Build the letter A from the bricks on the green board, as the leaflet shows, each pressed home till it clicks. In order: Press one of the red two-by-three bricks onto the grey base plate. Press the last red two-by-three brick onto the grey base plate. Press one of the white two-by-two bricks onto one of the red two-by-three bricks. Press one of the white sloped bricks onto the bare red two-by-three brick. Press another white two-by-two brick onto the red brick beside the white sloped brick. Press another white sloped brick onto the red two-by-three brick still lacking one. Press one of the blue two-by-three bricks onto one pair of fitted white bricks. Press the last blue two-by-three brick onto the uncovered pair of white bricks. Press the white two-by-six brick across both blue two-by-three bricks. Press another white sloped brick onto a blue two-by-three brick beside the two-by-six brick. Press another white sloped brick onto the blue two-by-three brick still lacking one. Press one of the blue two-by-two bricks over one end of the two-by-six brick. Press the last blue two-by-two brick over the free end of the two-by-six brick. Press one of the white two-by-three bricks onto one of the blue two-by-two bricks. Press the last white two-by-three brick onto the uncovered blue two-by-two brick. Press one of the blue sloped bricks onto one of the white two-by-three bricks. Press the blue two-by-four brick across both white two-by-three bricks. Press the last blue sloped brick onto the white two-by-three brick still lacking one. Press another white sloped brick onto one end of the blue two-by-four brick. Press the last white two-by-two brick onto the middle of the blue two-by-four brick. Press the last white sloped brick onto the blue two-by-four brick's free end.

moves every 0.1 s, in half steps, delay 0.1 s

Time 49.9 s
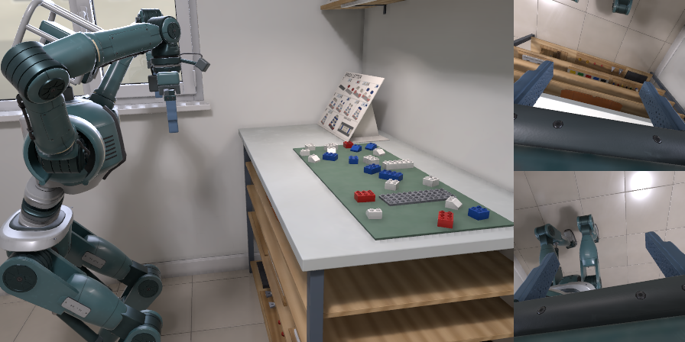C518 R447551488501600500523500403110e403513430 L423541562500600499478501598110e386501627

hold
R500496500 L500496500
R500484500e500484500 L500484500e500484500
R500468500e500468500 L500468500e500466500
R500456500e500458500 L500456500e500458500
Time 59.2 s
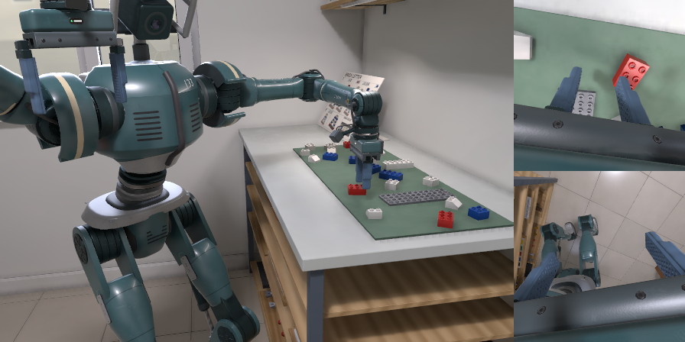C518 R436524398500600499431500428110e363487403 L568598507501600500496500600045e539539577

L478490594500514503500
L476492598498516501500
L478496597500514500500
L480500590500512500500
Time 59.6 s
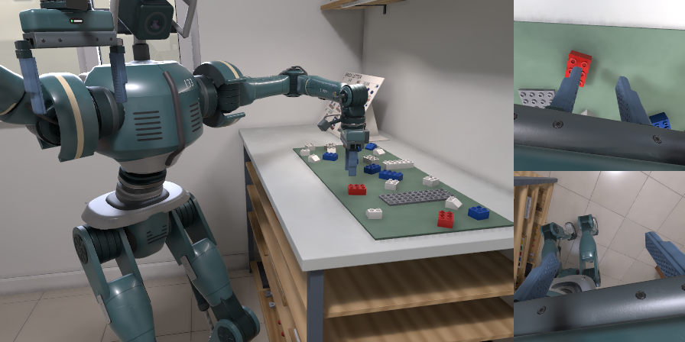C518 R436524398500600499431500428110e363487403 L564596526500600499505501600045e529537590

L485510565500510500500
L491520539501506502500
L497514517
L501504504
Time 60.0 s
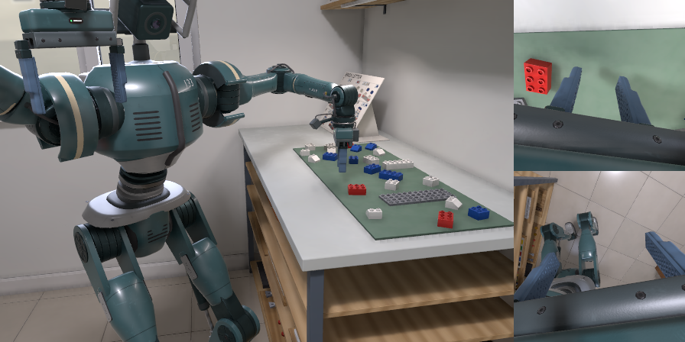C518 R436524398500600499431500428110e363487403 L561599538500600499512501599045e517535599

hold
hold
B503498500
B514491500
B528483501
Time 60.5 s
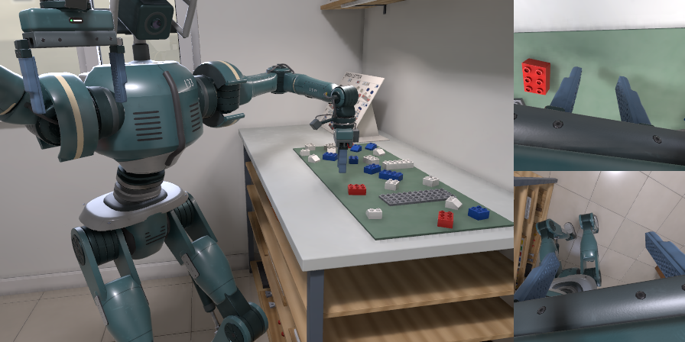C518 R436524397500600499431500428110e363487403 L561599537500600499512501599045e517535599

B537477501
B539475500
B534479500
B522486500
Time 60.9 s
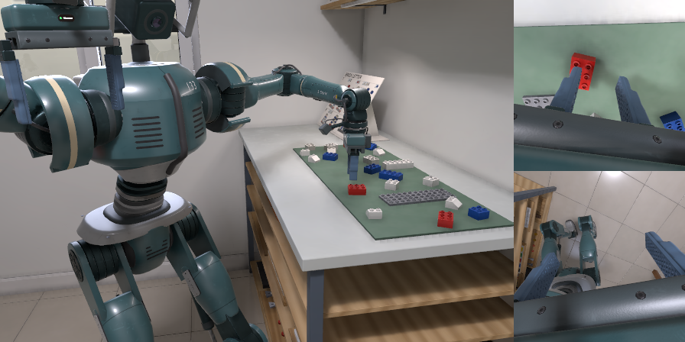C518 R441524376500600500431500428110e368487382 L566599517500600500511500599045e522535578

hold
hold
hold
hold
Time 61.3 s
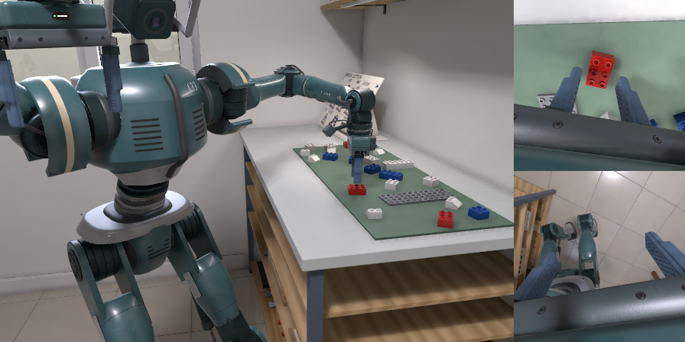C518 R441524375500600499431500427110e369487379 L567599515500600500511500599045e523535576

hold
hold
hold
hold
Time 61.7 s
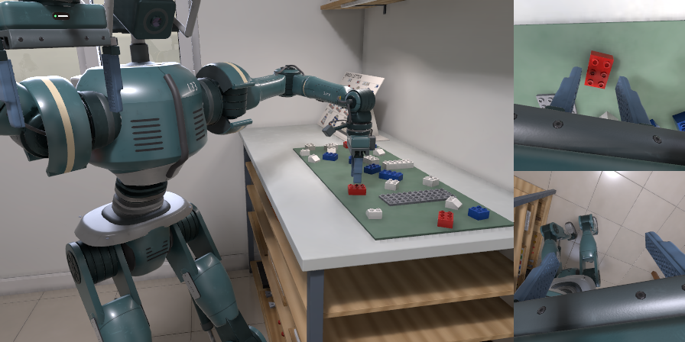C518 R441524375500600499431500427110e368487380 L567599515500600500511500599045e522535576

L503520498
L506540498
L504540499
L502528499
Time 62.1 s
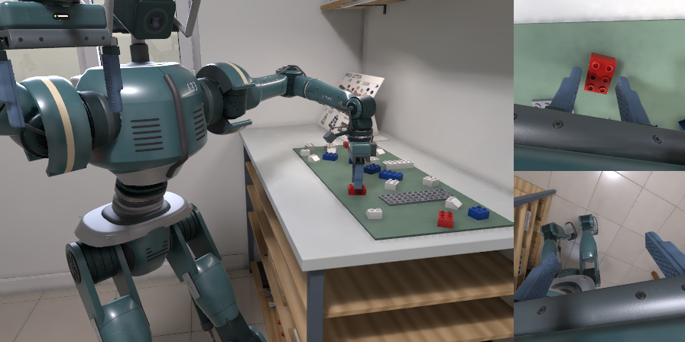C518 R441524375500600499431500427110e368487380 L568605515500600500511500599045e524535575

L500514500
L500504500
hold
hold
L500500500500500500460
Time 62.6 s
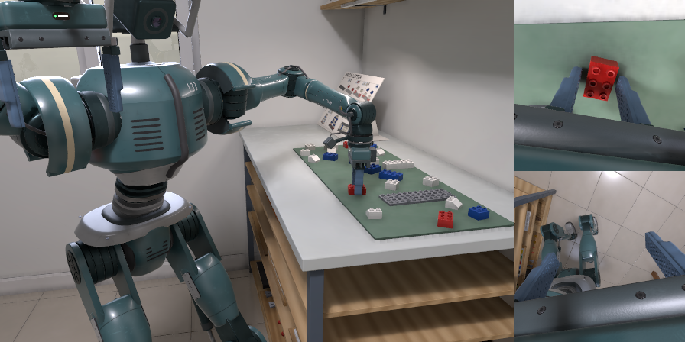C518 R441524375500600499431500427110e368487380 L567607515500600500511500599045e524535575

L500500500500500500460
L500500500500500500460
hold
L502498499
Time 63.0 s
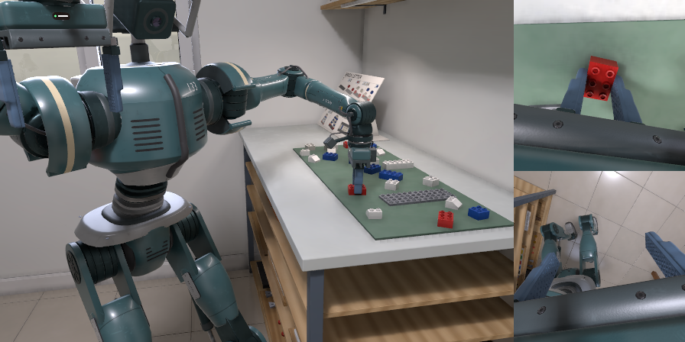C518 R441524375500600499431500427110e368487380 L567607515500600500511500599030e524535575

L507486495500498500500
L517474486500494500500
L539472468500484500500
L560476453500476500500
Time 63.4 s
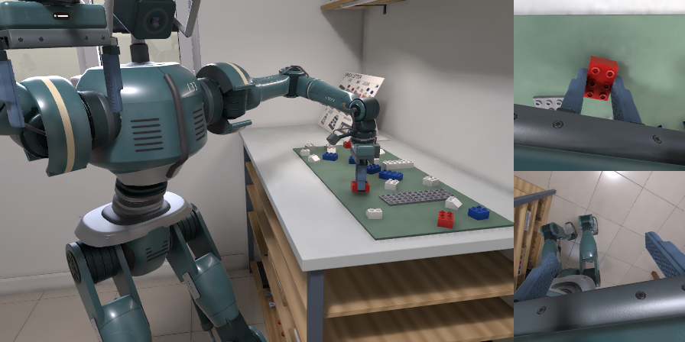C518 R441524375500600499431500427110e368487380 L572602511500600499505501600030e528536572

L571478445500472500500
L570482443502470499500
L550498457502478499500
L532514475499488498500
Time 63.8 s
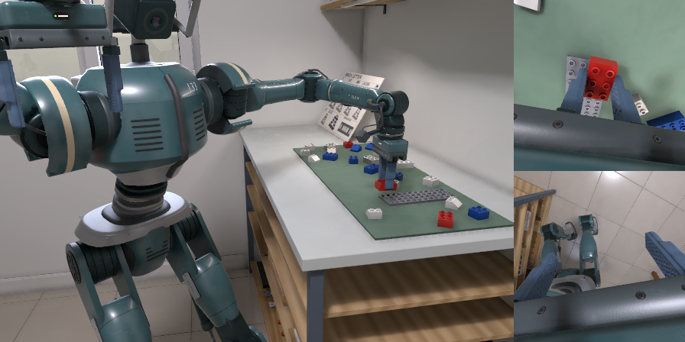C518 R441524375500600499431500428110e368487380 L585599500499600500487500599030e539538562

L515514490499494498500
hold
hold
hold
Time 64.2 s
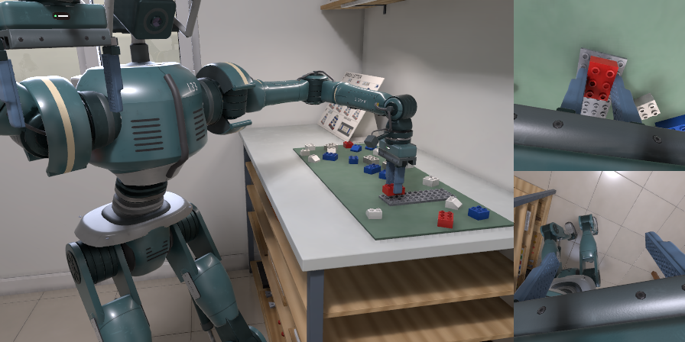C518 R441524375500600499431500427110e368487380 L587601498500600499483501598030e542539558

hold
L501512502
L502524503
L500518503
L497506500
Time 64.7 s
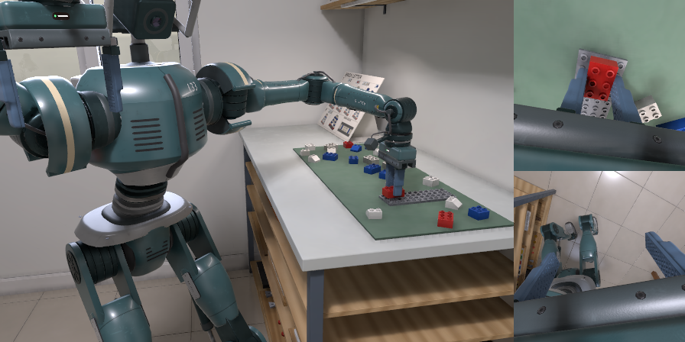C518 R441524375500600499431500427110e368487380 L588605499500600500483500598030e542540558

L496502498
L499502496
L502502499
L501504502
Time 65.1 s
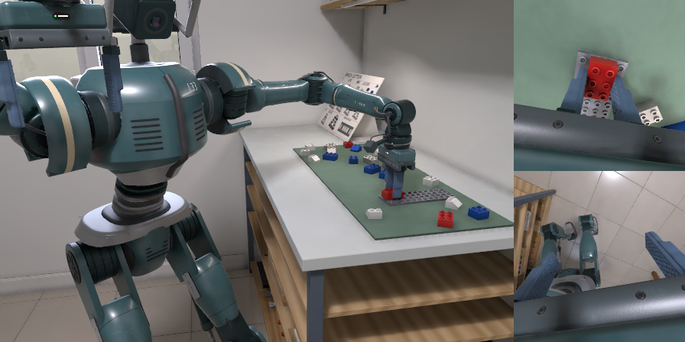C518 R441524375500600499431500427110e368487380 L587605498500600500483500598030e542540558

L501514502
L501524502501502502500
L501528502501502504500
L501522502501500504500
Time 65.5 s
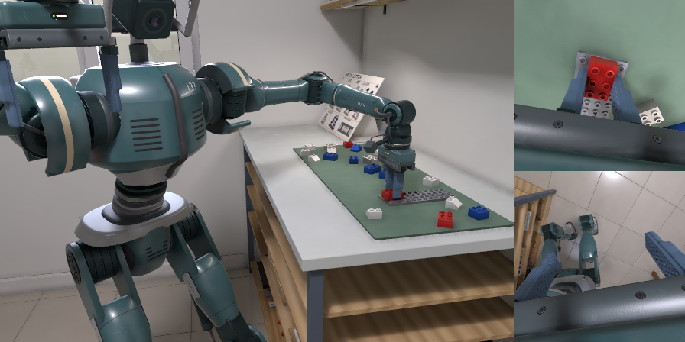C518 R441524375500600499431500427110e368486380 L587606498500600499483501599030e542540558

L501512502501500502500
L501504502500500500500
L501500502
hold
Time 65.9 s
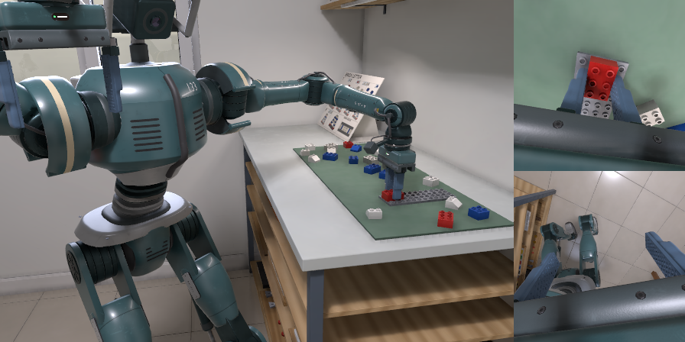C518 R441524375500600499431500428110e368487380 L587606498499600499483501599030e542540558

hold
hold
L500500500500500500515
hold
hold
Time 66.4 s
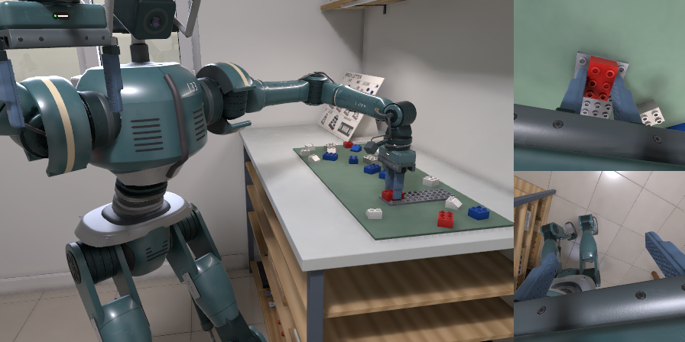C518 R441524375500600499431500428110e368487380 L587606499499600499483500599040e542540558

hold
L500498500
L502484499
L504466495500496500500
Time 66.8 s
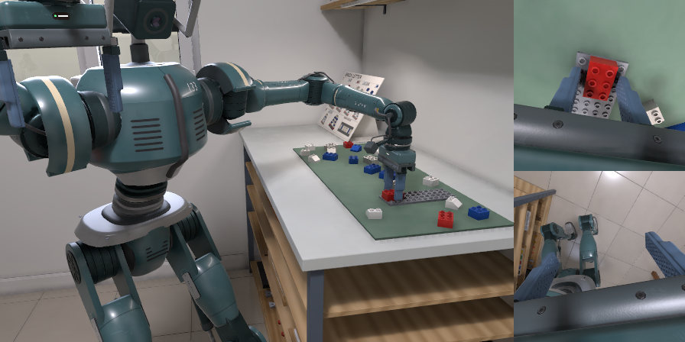C518 R441524375500600499431500427110e368487380 L587605499499600499483500599045e542540558

L509448481500486500500
L517442466500474500500
L529460448502460499500e535496453
L535482436502450499500e539498438
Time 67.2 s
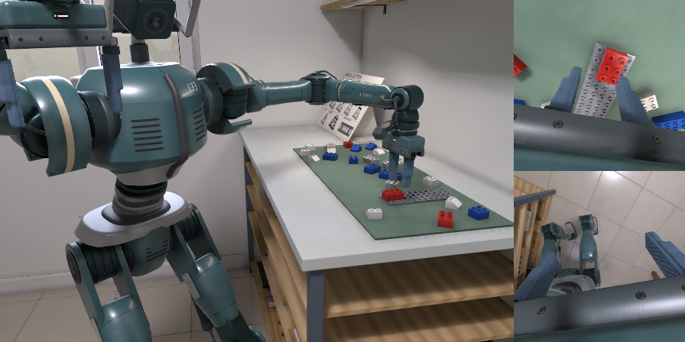C518 R441524375500600499431500427110e368487380 L590594493500600499469501595045e544539555

L536496430500448500500e537500435
L536502430500448500500
L538502432500446497500
L538502432500448497500
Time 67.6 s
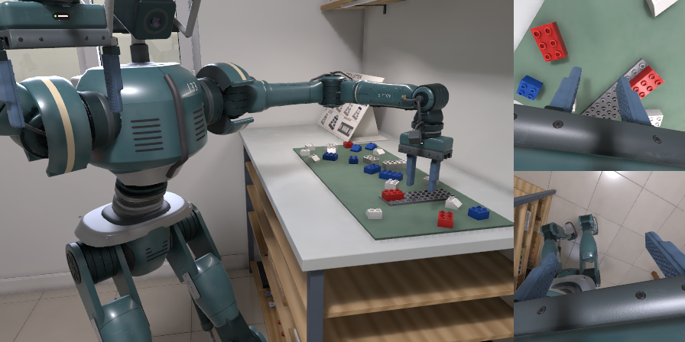C518 R441524375500600499431500428110e368487380 L598593478500600500434500575045e552539540

L537510435500450500500
L533520440500454500500
L523530459499468498500
L512532479499482498500
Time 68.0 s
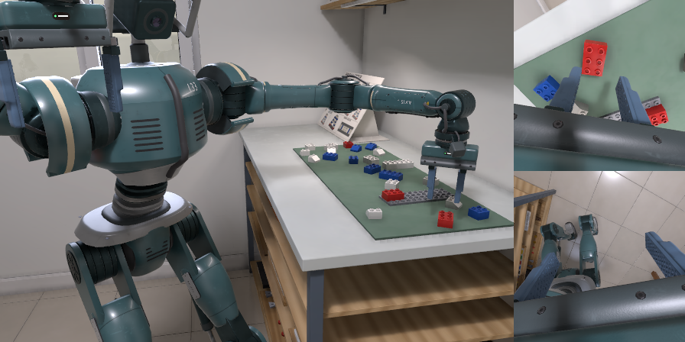C518 R441524374500600499431500428110e368487380 L606598463500600500411500545045e558541521

L504522492
hold
L500500500
hold
hold
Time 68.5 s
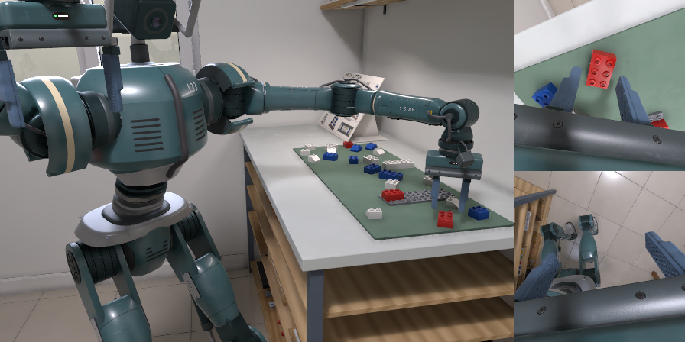C518 R441524375500600499431500427110e368487380 L606601462500600499409500542045e558542520

hold
L500518500
L497534500
L497534500
L499524498
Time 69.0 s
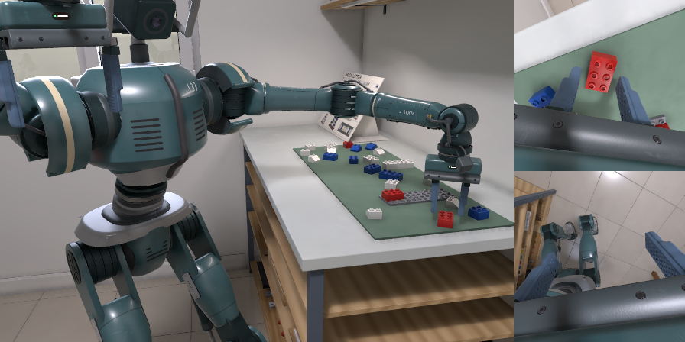C518 R441524375500600499431500427110e368487380 L606604462500600499409500542045e558544520

L500512500
hold
hold
L500500500500500500460
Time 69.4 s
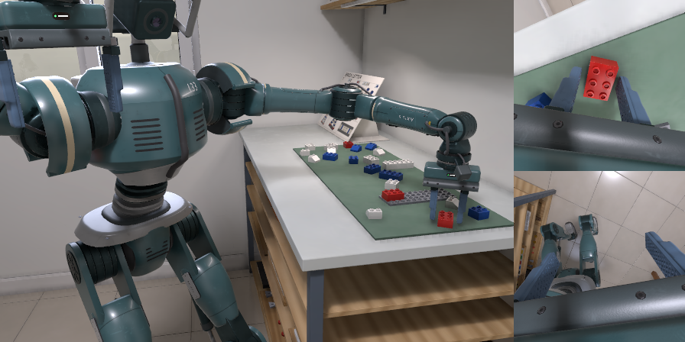C518 R441524375500600499431500427110e368487380 L606608462500600499409500542045e557545520

L500500500500500500460
L500500500500500500460
hold
L501498502500502500500
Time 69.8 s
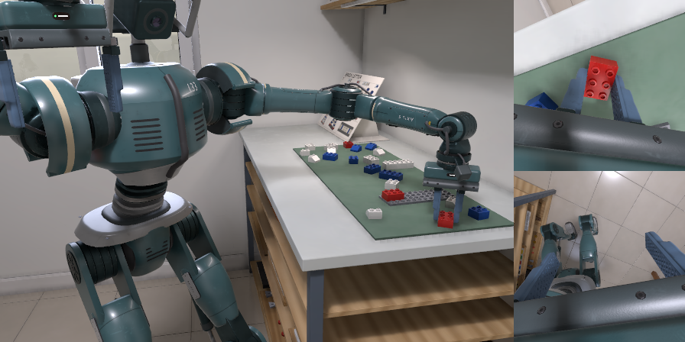C518 R441524375500600499431500427110e368487380 L606608462500600499409500542030e557545520

L503486508500506500500
L508472521500512500500
L515464546500528500500
L524464569500544500500
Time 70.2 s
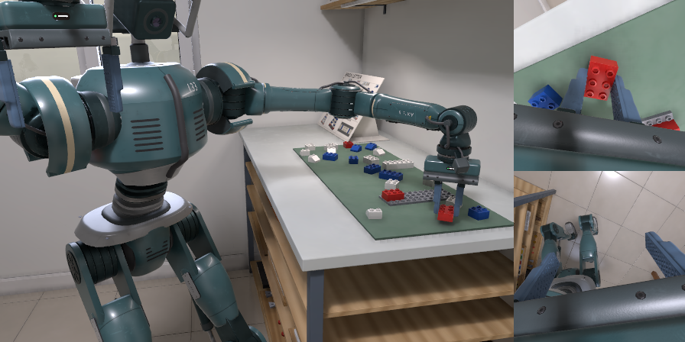C518 R441524374500600499431500427110e368487380 L607603466500600500413500549030e557544521

L531468581500552500500
L534476586500554500500
L534486586500556500500
L532498587500556500500
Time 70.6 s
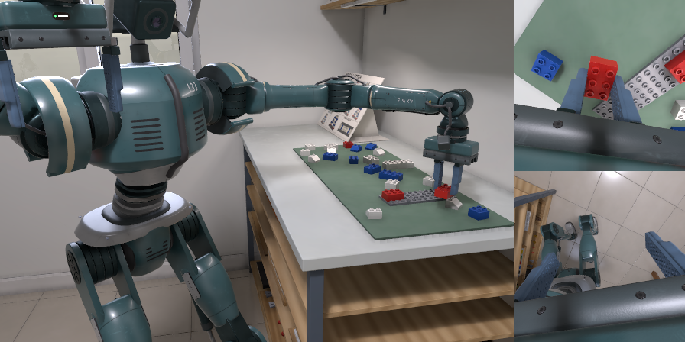C518 R441524375500600499431500427110e368487380 L615597484500600499439501579030e556541530

L533510585500556500500
L531518579500552500500
L522524558500538500500
L514526537502524499500
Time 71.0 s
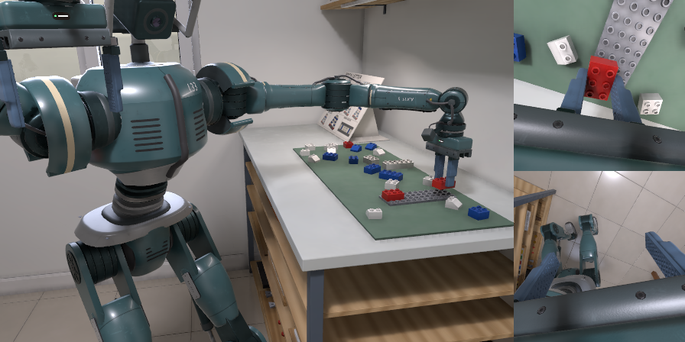C518 R441524375500600499431500427110e368487380 L621600502500600499474501597030e554541535

L507518517502512499500
hold
hold
hold
L502510499
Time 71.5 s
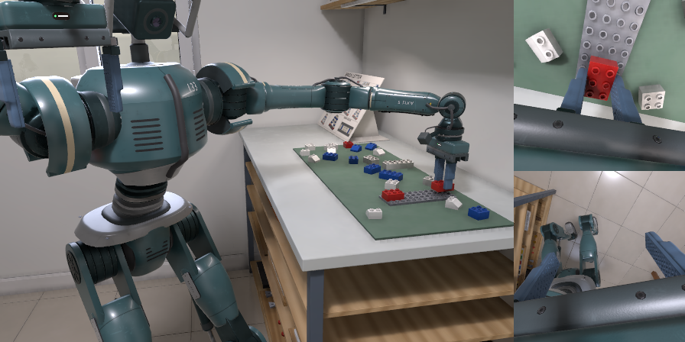C518 R441524375500600499431500427110e368487380 L623603505500600500482500598030e554542536

L503518500500502500500
L500514503
L497504502
L497504500
